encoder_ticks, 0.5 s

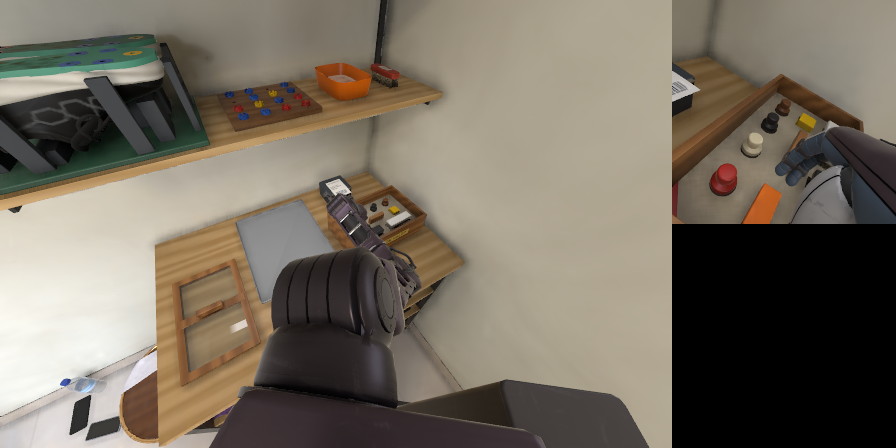R joints -28 27 60 87 0 -79 95, 68 -651 132, 17 -20 -96, -77 -64 0, 47, tips 13 10 104, 20 70 106, 6 70 106, -8 34 55, -18 33 50. Torso joints 896. Base. Head -83 49. Camera 58 -82 755, 8 -65 -75, -99 -12 0
1730,2354,2726,3041,2052,1145,3131,47,13,10,104,20,70,106,6,70,106,-8,34,55,-18,33,50,896,0,0,2048,1104,2602

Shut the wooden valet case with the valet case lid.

1704,2302,2607,3242,2066,1140,3085,29,13,22,104,19,60,105,6,60,105,-8,34,55,-18,33,49,896,0,0,2048,1104,2602
